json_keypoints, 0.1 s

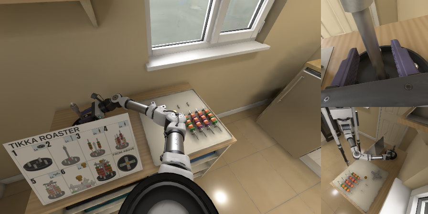R 618 510 102, -45 85 -27, 88 47 0, 50. Base. Head 8 47. Camera 249 11 656, 67 10 -73, 14 -99 0
{"arm": {"points": [671.9, 407.9, 134.6, 587.0, 493.8, 102.2, 648.9, 526.4, 102.2]}, "base": [0.0, 0.0, 0.000], "head": [0.141, 0.822]}

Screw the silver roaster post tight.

{"arm": {"points": [670.9, 409.8, 150.5, 586.9, 494.0, 111.9, 648.9, 526.6, 111.8]}, "base": [-0.1, 0.2, 0.000]}
